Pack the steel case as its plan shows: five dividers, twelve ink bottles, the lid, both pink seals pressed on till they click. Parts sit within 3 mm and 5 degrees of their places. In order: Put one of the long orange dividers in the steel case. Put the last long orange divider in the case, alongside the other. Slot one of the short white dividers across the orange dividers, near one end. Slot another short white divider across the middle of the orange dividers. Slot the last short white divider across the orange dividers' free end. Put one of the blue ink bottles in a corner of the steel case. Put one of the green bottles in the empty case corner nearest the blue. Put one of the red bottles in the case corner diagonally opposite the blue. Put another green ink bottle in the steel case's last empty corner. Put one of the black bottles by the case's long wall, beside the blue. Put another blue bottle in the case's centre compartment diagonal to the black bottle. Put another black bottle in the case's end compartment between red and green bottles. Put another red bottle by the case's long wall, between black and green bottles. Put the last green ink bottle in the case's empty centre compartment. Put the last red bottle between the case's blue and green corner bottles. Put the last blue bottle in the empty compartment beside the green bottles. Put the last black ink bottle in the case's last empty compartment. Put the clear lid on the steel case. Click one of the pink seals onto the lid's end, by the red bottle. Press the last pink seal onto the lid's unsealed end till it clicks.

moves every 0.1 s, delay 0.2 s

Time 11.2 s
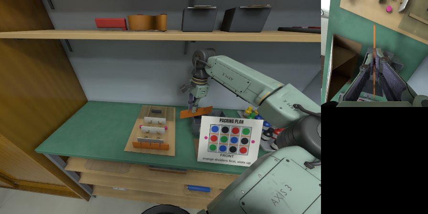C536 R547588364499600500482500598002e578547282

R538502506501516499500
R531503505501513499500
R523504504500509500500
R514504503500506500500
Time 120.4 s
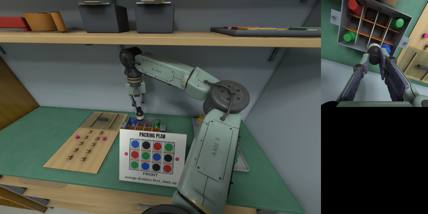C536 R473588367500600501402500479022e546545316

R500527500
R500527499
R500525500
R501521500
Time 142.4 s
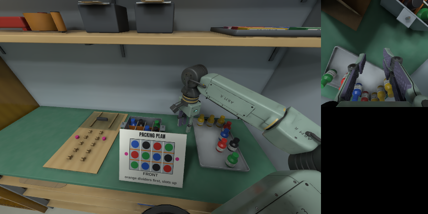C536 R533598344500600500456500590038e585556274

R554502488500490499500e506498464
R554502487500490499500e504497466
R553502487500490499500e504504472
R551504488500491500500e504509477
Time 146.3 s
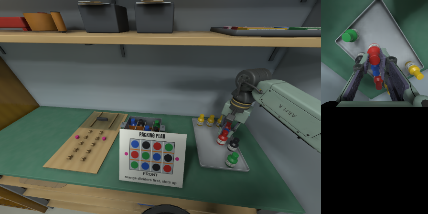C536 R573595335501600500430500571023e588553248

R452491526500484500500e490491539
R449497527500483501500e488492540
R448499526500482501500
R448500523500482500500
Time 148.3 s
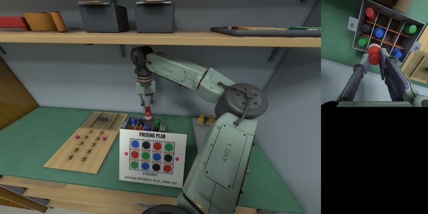C536 R484586366501600500402501479023e553545311

hold
hold
R501503499
R501508499
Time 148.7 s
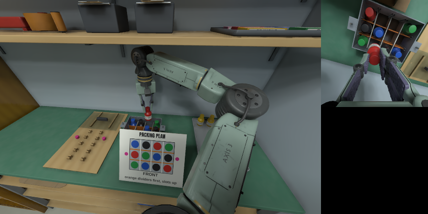C536 R484587366500600500402500479023e553545311

R501516499
R500521500
R500525500
R500527500
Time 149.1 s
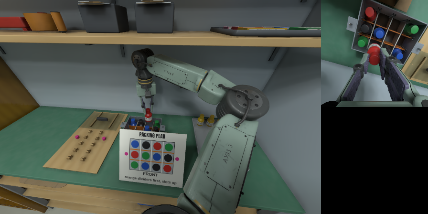C536 R485590365500600500402500479023e554546311

R500527500
R500526500
R500520500
R500514500
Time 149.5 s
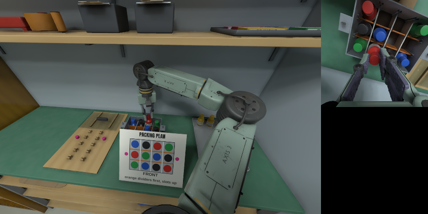C536 R485601365500600500402500479023e556552312

R500510500
R500509500
R500506500
hold
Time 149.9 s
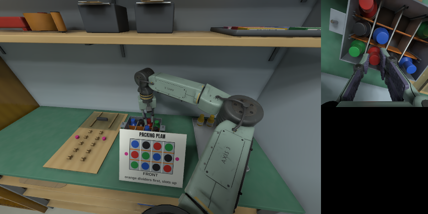C536 R485608365500600500402500479023e557555313

hold
R500500500500500500510
R500500500500500500505
hold
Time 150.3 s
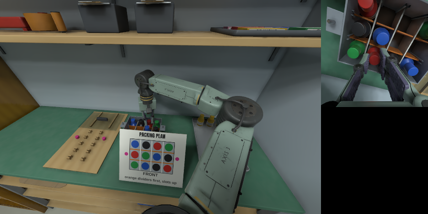C536 R485610365500600500402500479023e557556313

hold
hold
hold
R500489500
R502479499500500500511
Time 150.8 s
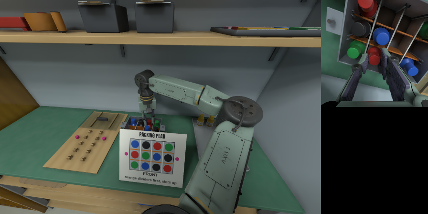C536 R485610365500600500402500479028e557556313

R508478495500502500500
R517483491500504500500
R532487484500507500500
R545490477499509500500
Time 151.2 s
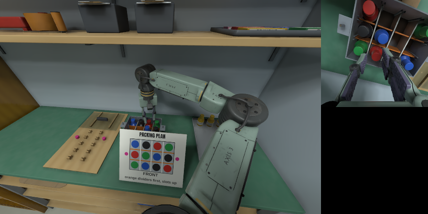C536 R488602364500600500402500481039e559552309

R550493474499510500500e535495457
R551496473500510500500
R551497473500511500500
R552498472499511500500
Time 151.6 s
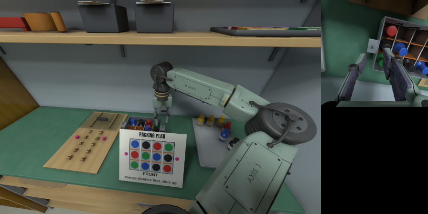C536 R505599355500600500400500493039e570551297

R552499473499511500500
R551500473499511500500
R551500473499511499500
R551500473499511499500
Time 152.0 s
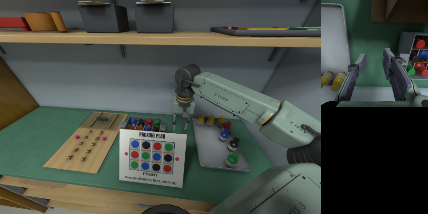C536 R527598343500600501400499510039e583552276

R551501473499510500500e510506451
R553501473500511500500
R551501474500511499500e504505453
R551502473499511499500e497492453
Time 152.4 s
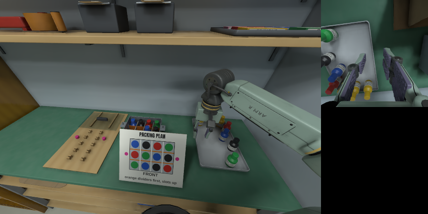C536 R549598331499600500403499525039e589556255

R551503474499510500500e494490456
R549503474500510500500
R540505479500508499500
R528506485500506499500
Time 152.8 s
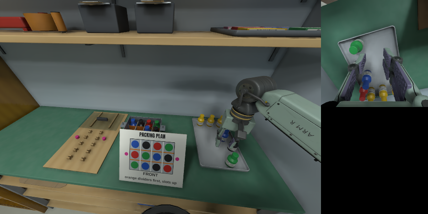C536 R573599319499600500409499542039e588556231

R513505494
R505502498
R500500500
hold
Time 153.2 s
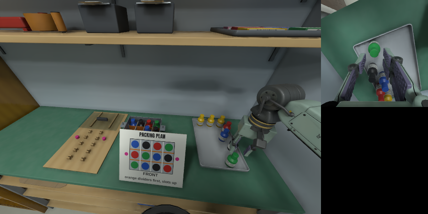C536 R581601315500600500411500546039e588558226

hold
hold
R500509501
R500517501
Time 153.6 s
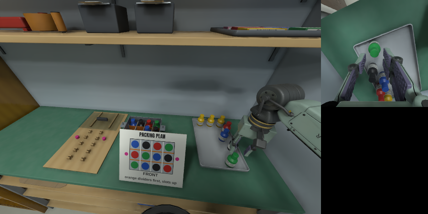C536 R581601315500600500411500546039e588558226

R500519501
R500514500
R500512500
R500509500
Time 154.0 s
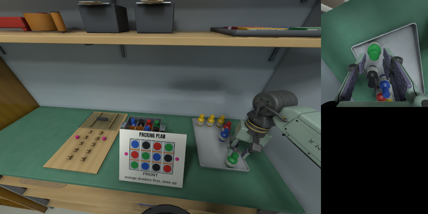C536 R581607315500600500411500546039e588560226

R500506500
hold
hold
R500500500500500500480
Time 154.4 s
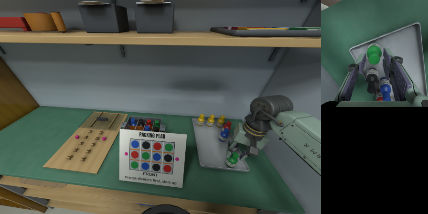C536 R581610315500600500411500546039e589563226

hold
hold
hold
hold
hold
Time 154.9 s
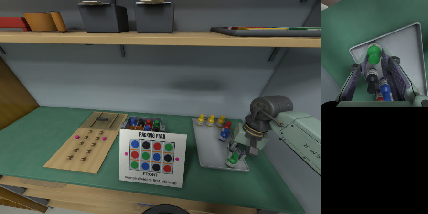C536 R581610315500600500411500546023e589563226

hold
R500500500500500500494
hold
hold
hold
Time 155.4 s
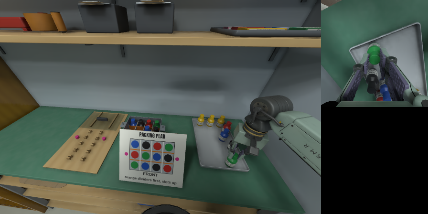C536 R581610315500600500411500546022e589563226

hold
R500486500
R498472501
R492460504
R484456508499499500500
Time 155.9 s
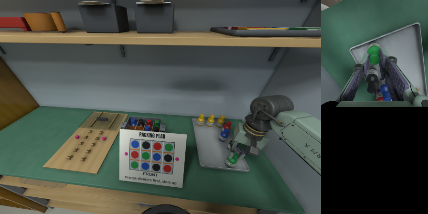C536 R580607315500600500411500546022e588560226

R474460515499497500500
R465468520500496500500e496477526
R458478523500496500500e495478530
R455487525500495500500e495482533
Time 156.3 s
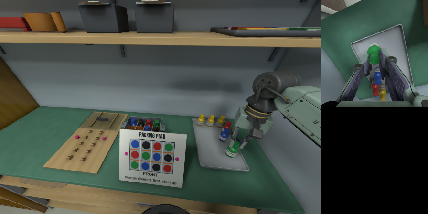C536 R574592318500600500411500545022e587553232

R452494526500495500500e495486537
R451498526501495501500e498498542
R451500525501495501500e499506546
R451500524500495501500
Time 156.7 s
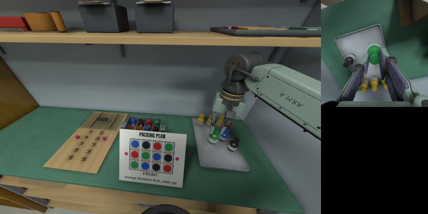C536 R553585330501600499407501538022e585544251

R450500522500495500500
R448500521501495500500
R448500519501495500500
R449500517500495501500e483499542
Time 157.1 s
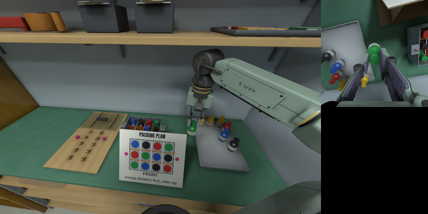C536 R534585339500600499405501532022e582544266

R447500516500495501500e481505546
R447500514501495501500
R446500513501495500500
R446500512501495500500
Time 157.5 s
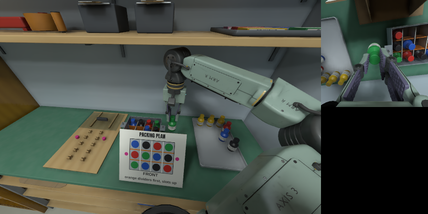C536 R512585347500600500403501525022e574542284

R447500511500495500500e469507542
R449501511500495501500e469511540
R454503510500496501500
R463503508501497500500
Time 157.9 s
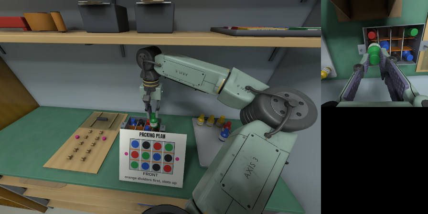C536 R490585352501600500402501517022e562542301

R474503505501498500500
R484503503500498501500
R493503501500499501500
R498501500
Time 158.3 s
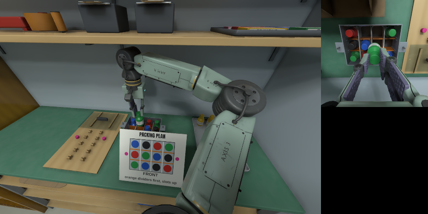C536 R473586355501600500401501513022e550543312

hold
hold
hold
R500504500
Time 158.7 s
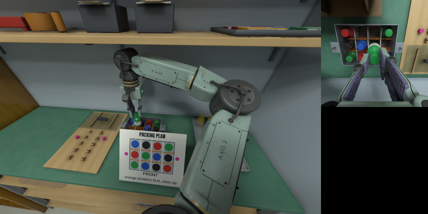C536 R471587355500600500401500512022e549543313

R501508500
R501516500
R500521501
R500526500
R500527500
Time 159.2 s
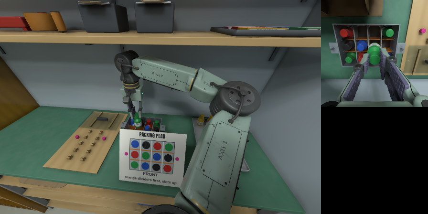C536 R472591356500600500401500512022e550546314

R500526500
R500525500
R500520500
R500514500
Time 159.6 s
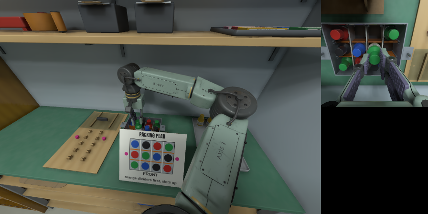C536 R472603356500600500401500512022e552551315

R500511500
R500510499
hold
R500501500
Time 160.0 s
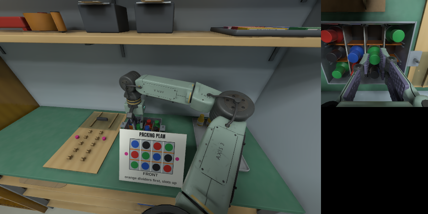C536 R472609356500600500401500512022e552553316

hold
hold
R500501500500500500510
R500501500500500500505
hold
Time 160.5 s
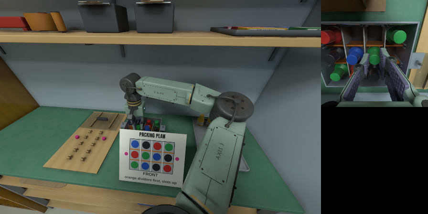C536 R472610355500600500401500512022e552554316

hold
hold
hold
R500485501
R501472501500500500511
